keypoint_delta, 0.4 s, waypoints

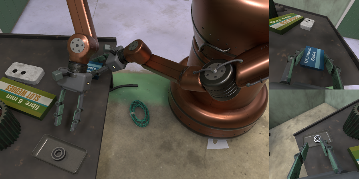R -234 729 425, -24 73 -64, -94 0 35, 50. L -194 823 770, -79 57 21, 25 -1 97, 80. Camera 861, 0 79 61, 100 0 0

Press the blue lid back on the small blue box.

R500500500 L499499500504501512498502488
